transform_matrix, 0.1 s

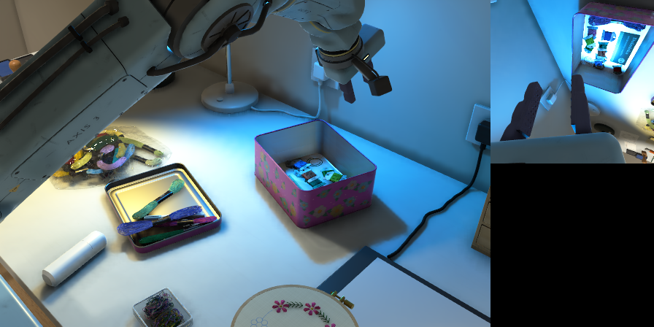R 749 -56 258, 42 0 -91, -91 7 -42, 38. Camera 68 -512 684, 56 59 -58, 72 -70 -2
matrix: -0.063 -0.907 0.416 0.749 -0.998 0.068 -0.005 -0.056 -0.024 -0.416 -0.909 0.258; gripper: 0.038

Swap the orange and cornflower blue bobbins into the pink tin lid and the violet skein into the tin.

matrix: 0.220 -0.865 0.450 0.781 -0.968 -0.252 -0.010 -0.042 0.122 -0.434 -0.893 0.245
